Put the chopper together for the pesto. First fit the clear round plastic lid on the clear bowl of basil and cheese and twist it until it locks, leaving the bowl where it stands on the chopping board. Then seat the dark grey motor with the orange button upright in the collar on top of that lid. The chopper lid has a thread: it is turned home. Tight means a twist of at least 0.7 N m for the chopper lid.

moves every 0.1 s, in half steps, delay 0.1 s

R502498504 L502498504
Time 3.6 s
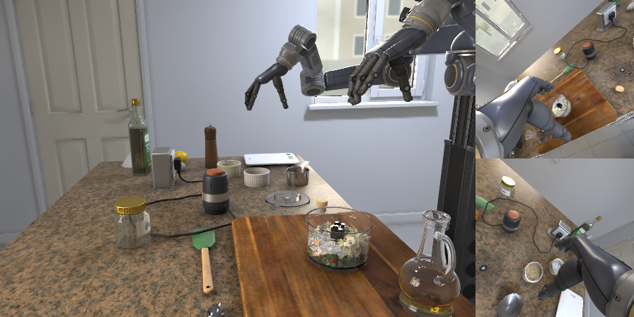C514 R524532547500600500400500492096t515488623i521606624m504606625r487607622l472604602e574517615 L575517442500600500600500508096t515512623i521394624m504394625r487393622l472396602e656516425

Rt500499499i500502499
Rt500492497i500509496m500505498r500503499
Rt498485492i500517490m500513493r500510495l499505497
Rt499480487i500523484m500520486r500516490l499511492
Rt501483486m500515488r500517488l498518484
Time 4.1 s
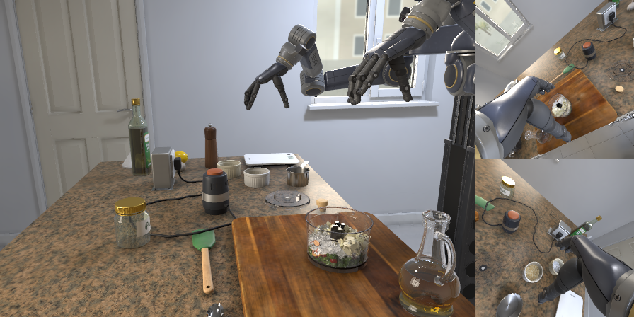C514 R524532547500600500400500492096t514478619i521615620m504614621r487613619l471607601e574517615 L575517442500600500600500508096t515512623i521394624m504394625r487393622l472396602e656516425

Rt501489490i500511490m500510491l499514487
Ri500504495m500507495r500507493
Rr500506495l499504495
Rm500503498r500504496l499503496 Lt500499500i500501500m500501500r500501500
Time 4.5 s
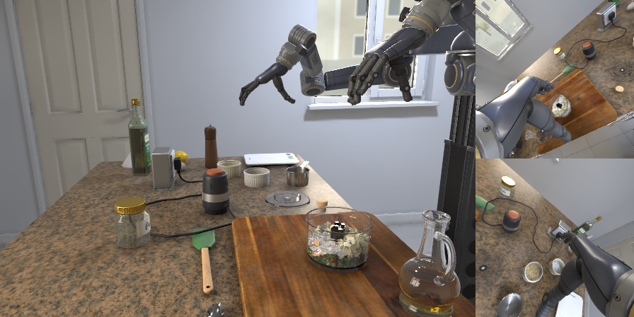C514 R524532547500600500400500492096t515464607i521630608m504629610r487627608l470622587e574517615 L575517442500600500600500508096t515512623i521394624m504394625r487393622l472396602e656516425

R503494505496500500500 L496500514t500496501i500502501r500504500l500502501
R502486512491500500500 L486504533t500484504i500508503m500505501
R502478520487500501500 L474510553500502500500t500499501i500502501m500503500r500502500
R502472524484502500500 L463512566
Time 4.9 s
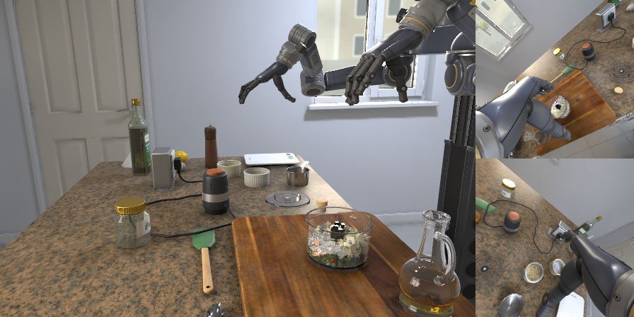C514 R524530548500600496400500492096t515464607i521629607m504631608r487631604l470623586e575518618 L572518446500600501600500507091t515504625i521399626m504396626r488397622l472398603e652516425

R503466526481502499500 L457514576498502501500i500497499e449488503
R502462529477502499500 L456516581498504501500e442484507
R503460530474500498500 L455516584e435484511
R503460530474500498500 L453516585500504500500
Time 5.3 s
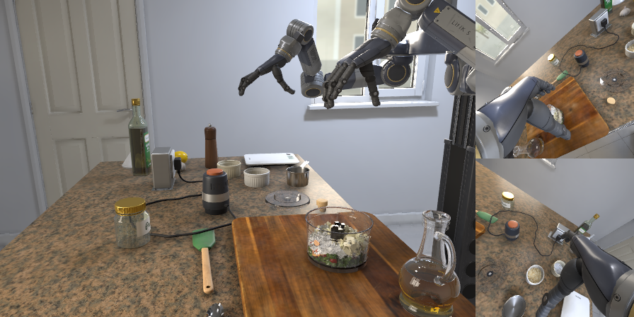C514 R524522552500598480400499494096t515464607i521629607m504631608r487631604l470623585e577519624 L562522463500600500600500505096t515509624i521399626m504397625r488397622l472398603e640513426

R501460531474502498500 L452516588
R501458531474502498500 L453516585501502502500
R501458531475502500500 L453516585501504502500e429484528
R503458530475502500500 L453516585
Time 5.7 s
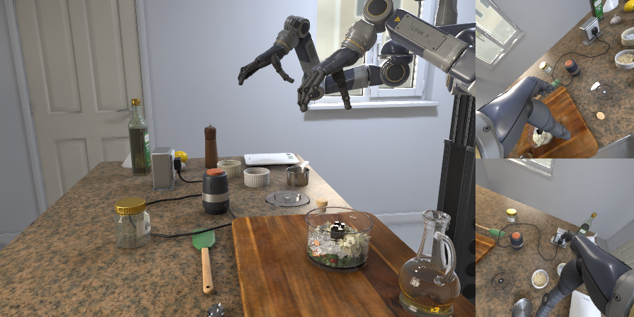C514 R524513558501592461400499495096t515464607i521629607m504631608r487631604l470624585e579522629 L552526481500600500600500503096t515509624i521400626m504397625r488397622l472398603e624510432

R505462529477500499500 L455516584498502501500
R504466528478500498500 L455516584498504501500
R502470524480502497500e508502518 L457514576501504502500
R502472520483502498500e506504511 L463512566
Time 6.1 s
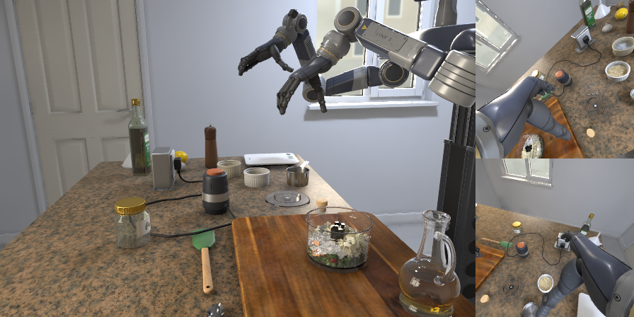C514 R525505564501584446400498496096t515464607i521629607m504631608r487631604l470624585e580524633 L541530500501600499600499500096t515509624i521400626m504397625r488397622l472398603e608508442

R504476516487500501500e505504509 L472510552
R506482511488500500500e503504505 L479508541501502502500
R504488507493500499500 L488504527
hold
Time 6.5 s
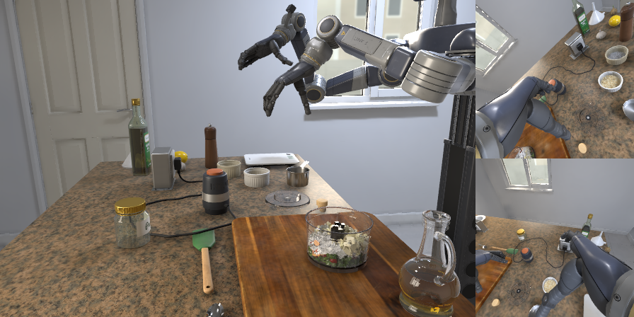C514 R525500566501578438400499497096t515464607i521629607m504631608r487631604l469624585e581525634 L535532511500600500600500499096t515509624i521400626m504397625r488397622l472398603e601507448

hold
R502498499
hold
hold
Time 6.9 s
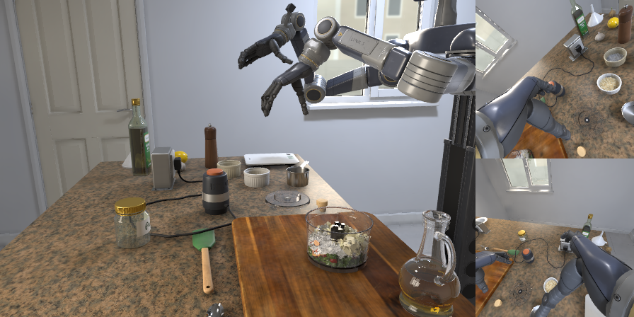C514 R525500567501578437400499497096t515464607i521629607m504631608r487631604l469624585e581525634 L535532511500600500600500499096t515509624i521400626m504397625r488397622l472398603e601507448

L504498500
hold
L504498500
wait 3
R503504501 L503504501
R503514501e499518498 L503514501e498512501
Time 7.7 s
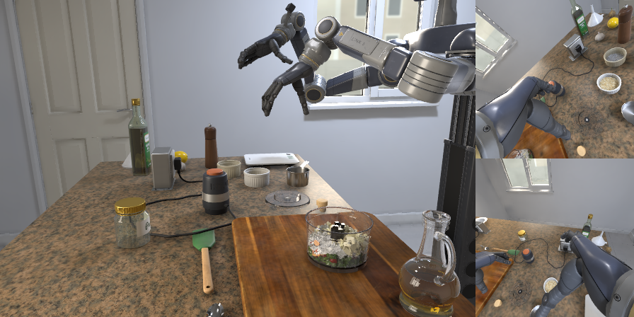C514 R524500567501578437400499496096t515464607i521629607m504631608r487631604l469624585e581525634 L535532511500600500600500499096t515509624i521400626m504397625r488397622l472398603e602508448

R503526501e499530498 L502526499e498524501
R503534501e499538498 L502534499e497536504
R503540501e500542500 L502540499e496542502
R504550500e503550501 L503550501e498548501
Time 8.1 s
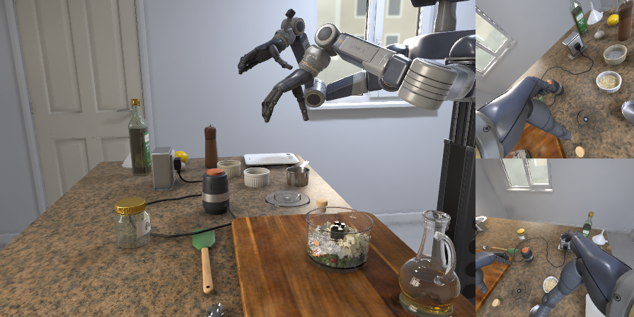C514 R524507567501578437400499496096t515464607i521629607m504631608r487631604l469624585e581533634 L535539511500600500600500499096t515509624i521400626m504397625r488397622l472398603e602515448

R504548500e503548501 L503548501e498546501
R503540501e502544499 L503540501e498542501
R503534501e499538498 L503534501e496536502
R502536499e499538498 L503536501e497538504
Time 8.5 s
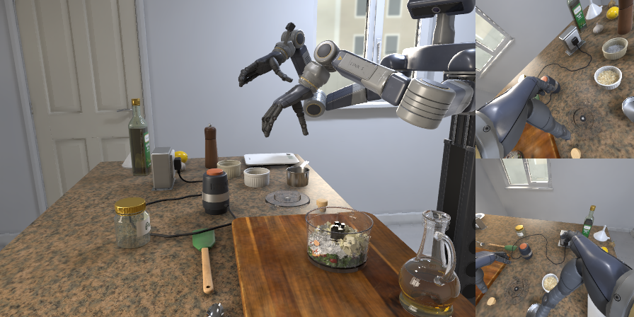C514 R525517567501578437400499497096t515464607i521629607m504631608r487631604l469624585e582542634 L535549511500600500600500499096t515509624i521400626m504397625r488397622l472398603e602524448

R502540499e500542500 L502540499e498542501
R502540499e500544500 L502540499e498542501
R503542501e500544500 L503542501e496544502
R503538501e499542498 L503538501e497542504
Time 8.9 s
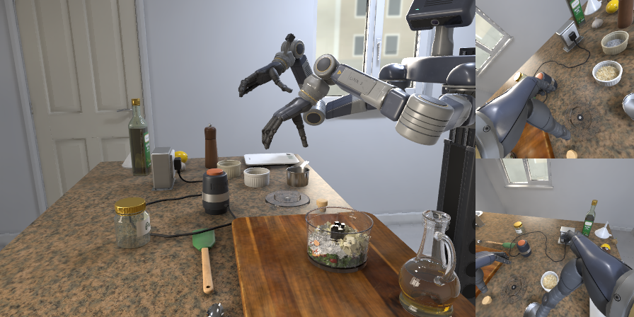C514 R525526567501578437400499497096t515464607i521629607m504631608r487631604l469624585e582552634 L535558511500600500600500499096t515509624i521400626m504397625r488397622l472398603e602533448

R503538501e499542498 L503538501e497542504
R503540501e499542498 L503540501e498542501
R503542501e500544500 L503542501e498544501
R503544501e500546500 L502544499e498546501
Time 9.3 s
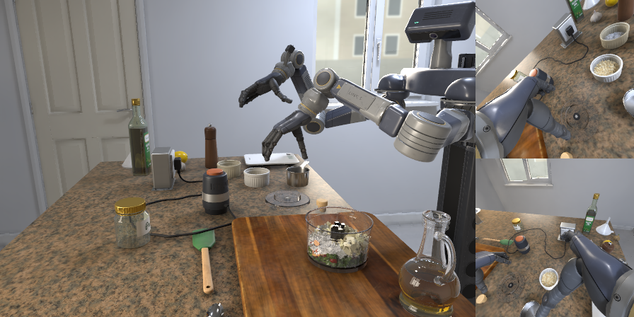C514 R525535567501578437400499496096t515464607i521629607m504631608r487631604l469624585e581561634 L535567511500600500600500499096t515509624i521400626m504397625r488397622l472398603e602543448

R502544499e500546500 L502544499e498546501
R502542499e499546498 L503542501e498544501
R503542501e499546498 L503542501e496544502
R504542500e500546500 L503544501e496546502
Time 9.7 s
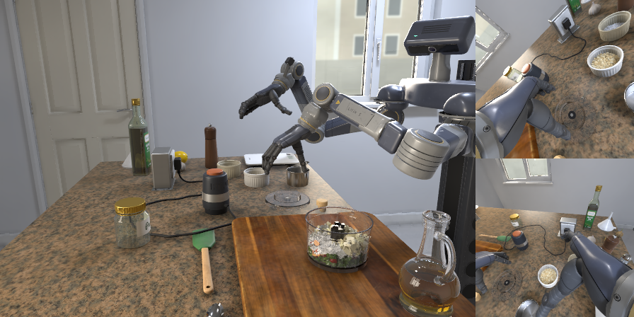C514 R524545567501578437400499496096t515464607i521629607m504631608r487631604l469624585e581571634 L535577511500600500600500499096t515509624i521400626m504397625r488397622l472398603e602553448

R503542501e500544500 L503544501e496546502
R503538501e499540498 L503538501e497542504
R503528501e497534499 L502528499e497534504
R502518499e497522499 L502518499e497524504
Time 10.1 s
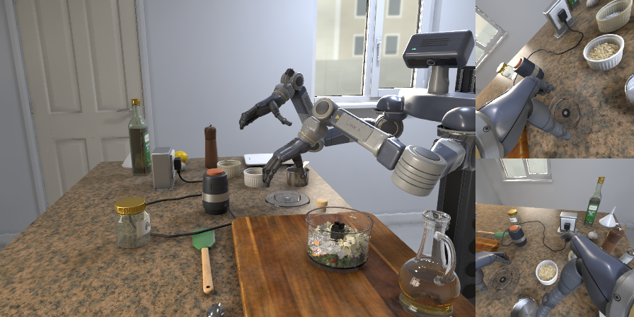C514 R525554567501578437400499497096t515464607i521629607m504631608r487631604l469624585e581580634 L535586511500600500600500499096t515509624i521400626m504397625r488397622l472398603e602562448

R502508499
L503502501
hold
R503502501
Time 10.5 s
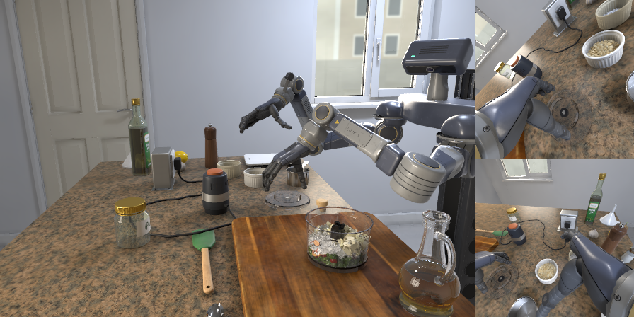C514 R525556566501578437400499496096t515464607i521629607m504631608r487631604l469624585e581580634 L535588511500600500600500499096t515509624i521400626m504397625r488397622l472398603e602563448

hold
Lt500499500m500501500r500501500l500499500
L501502497i500499499l500501501
L498504496
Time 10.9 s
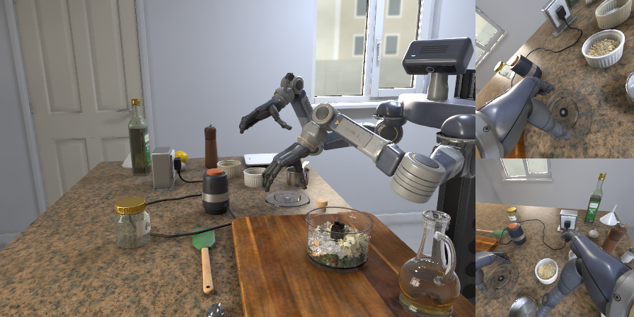C514 R525556567501578437400499497096t515464607i521629607m504631608r487631604l469624585e581581634 L535588511500600500600500499095t515509624i521400626m504398625r488397622l472397603e602563448

L497508495
L499510498
L500510500
L503510501
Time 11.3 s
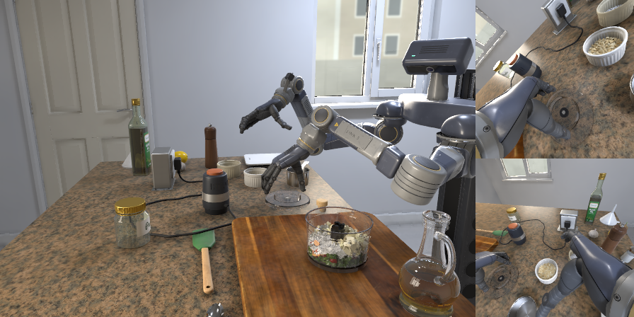C514 R525556567501578437400499496096t515464607i521629607m504631608r487631604l469624585e581581634 L534590510500600500600500499093t515508624i521403627m504398625r488398622l472399604e602564448

L503510501
L502510499
L502510499
L502510499
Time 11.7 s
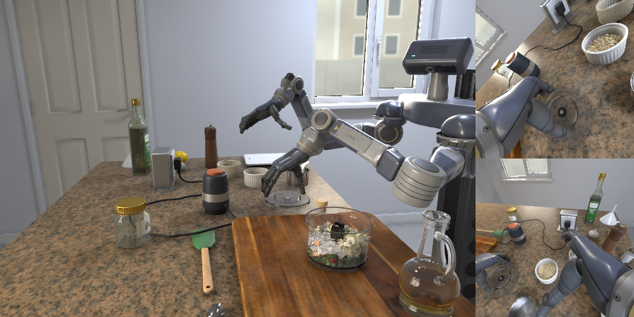C514 R525556567501578437400499496096t515464607i521629607m504631608r487631604l469624585e581581634 L534592510500600500600500499093t515509624i521403627m504398625r488398622l472399604e602566447

L503510501
L503512501
L503512501
L503498501i500495498
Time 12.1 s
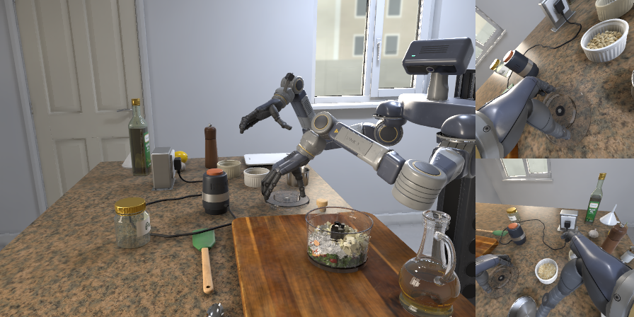C514 R525556567501578437400499496096t515464607i521629607m504631608r487631604l469624585e581581634 L534594510499600500600501499093t515509624i521403627m504398625r488398622l472399604e603567447

Li500494498
hold
Li500495498
Li500496499
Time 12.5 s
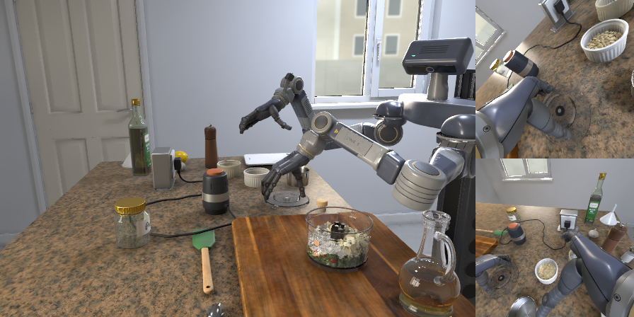C514 R524556567501578437400499496096t515464607i521629607m504631608r487631604l469624585e581581634 L534594510500600500600500499094t515509624i521401626m504398625r488398622l472399604e602567447

hold
hold
L500498500
Lt500495501i500501500m500503500r500503500l500502501
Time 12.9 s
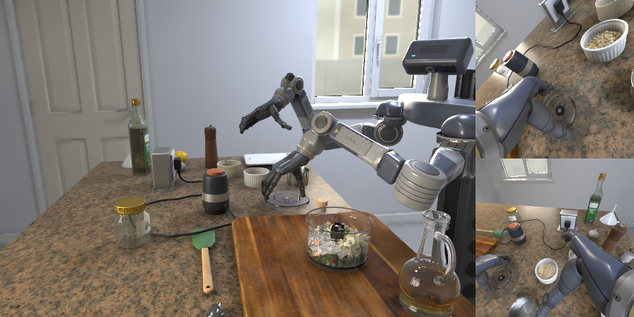C514 R525556567501578437400499496096t515464607i521629607m504631608r487631604l469624585e581581634 L534594510500600500600500499095t515509624i521398625m504398625r488398622l472399604e602567447

Lt500493501i500503500m500505500r500505500l500504502
L503496501i500504500m500505500r500505500
Lt500495500i500504500m500505500r500505500
Lt500497500i500504500m500505500r500505500l500502501
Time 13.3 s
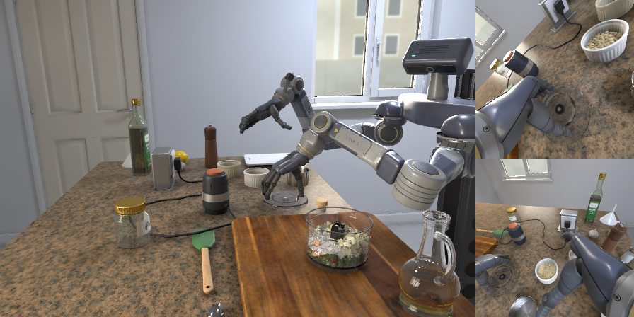C514 R525556567501578437400499496096t515464607i521629607m504631608r487631604l469624585e581581634 L534594510500600500600500499085t515502625i521402626m504403625r488402622l472402606e602567447

L502500499t500497500i500504500m500505500r500505500
Lt500496500i500504500m500505500r500505500l500502501
Li500504500m500505500r500505500l501504501
Lt500502500i501504500m500501500r500505500l501504502
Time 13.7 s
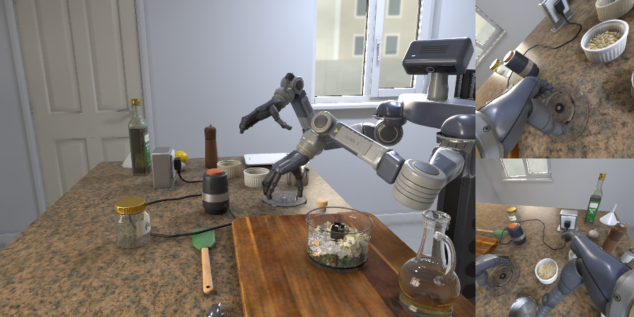C514 R525556567501578437400499496096t515464607i521629607m504631608r487631604l469624585e581581634 L534594510500600500600500499077t515499625i520407626m504408625r488409622l472404607e602567447

Lt500501500i501499500
Lt500485501i500505501m500503500l500504502
Lt501467498i499514500m500508499
Lt502455493i499522499m500513499
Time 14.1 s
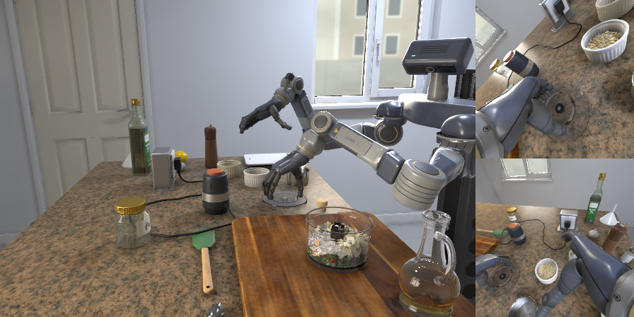C514 R525556567501578437400499496096t515464607i521629607m504631608r487631604l469624585e581581634 L534594510500600500600500499074t515498625i521408626m504409625r488412622l473409609e602567447

Lt502459493i499523499
Li499525499m501516498r500501500l500501500
hold
hold
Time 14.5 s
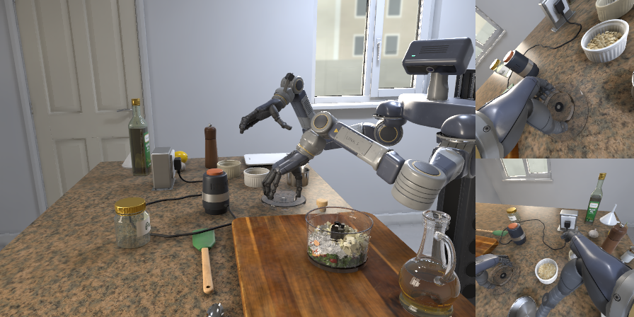C514 R525556567501578437400499496096t515464607i521629607m504631608r487631604l469624585e581581634 L534594510500600500600500499072t515495625i521407626m504408625r488413622l473412609e602567447

R493490479 L504464498499494498500
R485480456498500501500 L503430496499488498500
R476470436 L502412495500482500500e487440518
R470466425497500499500 L503408489500478500500
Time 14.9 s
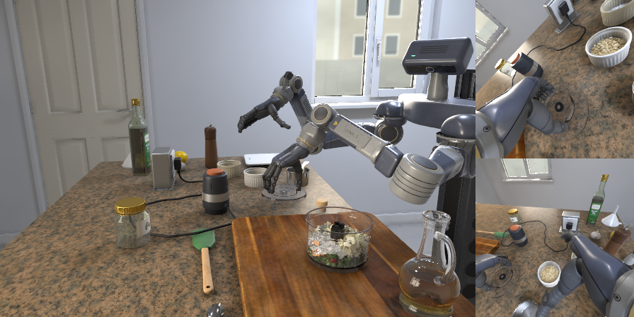C514 R522554560501577437400499496096t515464607i521629607m504631608r487631604l469624585e578576628 L534584510501600500600499505072t515495625i521408626m504408625r488413622l473412609e600559450

R469462414496500500500 L506404478498476501500
R467462411496502500500 L509404463500476500500
R468460408496502500500 L512416443500474500500
R470462404e494444426 L515432423500474500500e510490492
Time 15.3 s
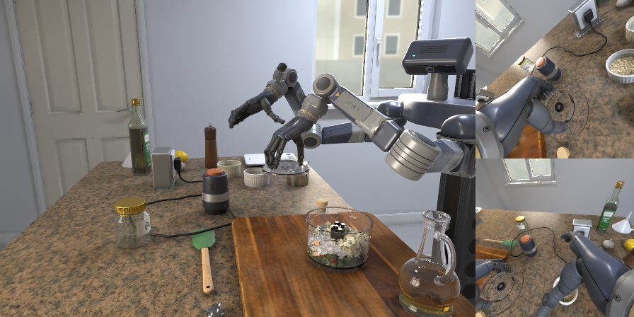C514 R514545541502576435400499496096t515464607i521629607m504631608r487631604l469624585e574565613 L535564503501600500597499523072t515495625i521408626m504408625r488413622l473412609e601547452

R479466400496500502500e500448425 L516454409500474500500e508516486
R490472398495502503500e505458422 L518474399500474500500e518524474
R503480398491502500500e510472426 L518486396498474501500e523518471
R518486399488502500500 L519492398498474501500e527518469
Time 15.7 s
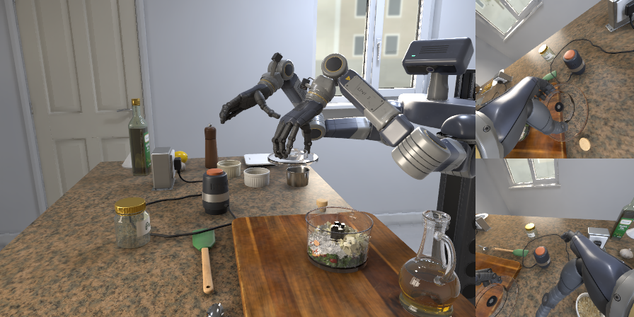C514 R509539519502574433400499497096t515464607i521629607m504631608r487631604l469624584e574555596 L538555483500600500591499542072t515495625i521408626m504408625r488413622l473412609e605551447

R531496403487502501500 L519494398500474500500e529514470
R542504406485500501500 L519494398500474500500e530514472
R551512410484500500500 L518494399497474499500e523512480
R557514414484502500500 L518494399497474499500e520512482
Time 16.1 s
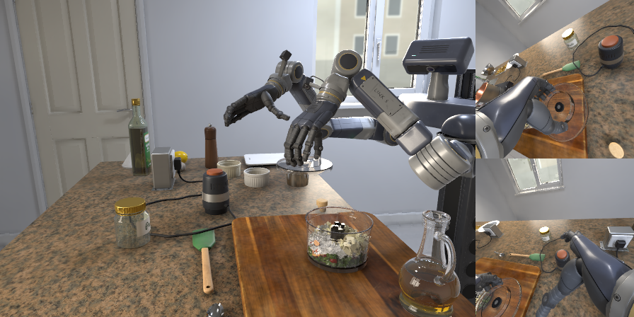C514 R516539497502567425400499497096t515464607i521629607m504631608r487631604l469624584e576557585 L542554459500600501580499560072t515495625i521408626m504408625r488413622l473412609e612554440

R561514416484502500500 L518494399500474500500e523510483
R562516418484500500500 L519494398500476500500e527504483
R560522419484500500500 L520498400498476501500e522506486
R560524419484500500500 L518502404498474501500e518510488
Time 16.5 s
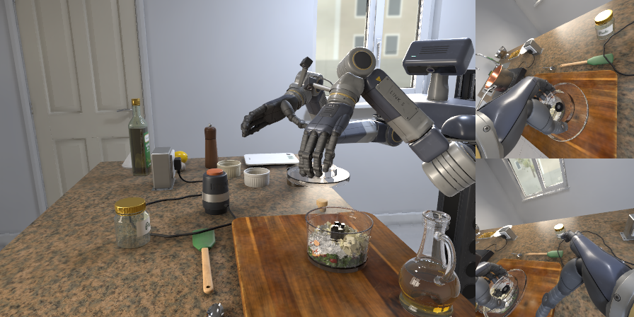C514 R529542477501557418400499498096t515464607i521629607m504631608r487631604l469624584e578563577 L545553436501600501568499574072t515495625i521408626m504408625r488413622l473412609e617555436

R556534419484500500500 L515512414497476499500e518502488
R552542421483500498500 L512520427497480499500e525502487
R547552424481500499500 L512524448498484501500
R545560428478502501500 L509524467500488500500
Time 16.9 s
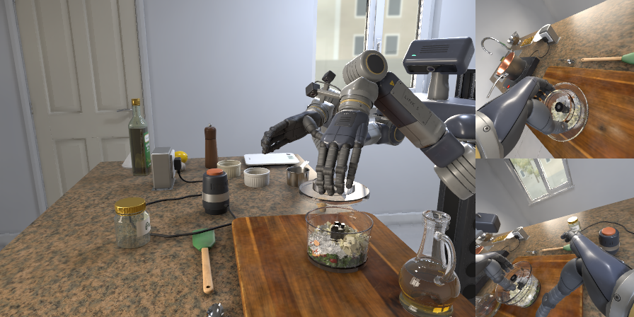C514 R540550458501547412400499498096t515464607i521629607m504631608r487631604l469624584e583571568 L548557418501600500554499584072t515495625i521408626m504408625r488413622l473412609e621556434

R539570433477502499500 L504514486
R533574439476500497500
R526572447478500498500 L502496504498500501500
R522564456481502499500 L502496504
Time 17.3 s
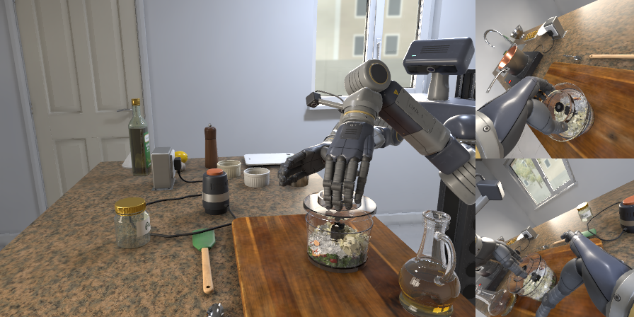C514 R548565443501531405400500499096t515464607i521629607m504631608r487631604l469624584e589583561 L548560414501600500551499586072t515495625i521408626m504408625r488413622l473412609e622558433

R517552468484502500500
R511540478488500500500e518520488
R506520490e509506495
Re504500495 Lt501461493i500525499
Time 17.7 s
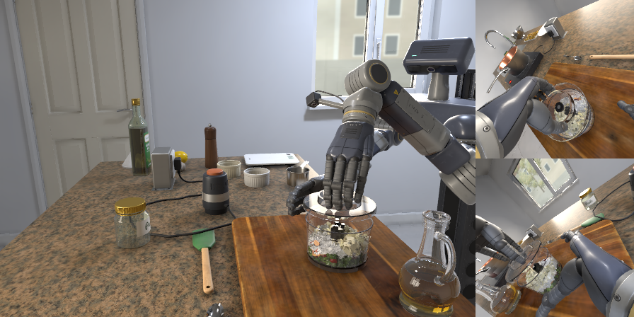C514 R550576435501521402400500499096t515464607i521629607m504631608r487631604l469624584e593589559 L548560414501600500551500586072t515495625i521408626m504408625r488413622l473412609e622558433

R502498504
hold
hold
hold
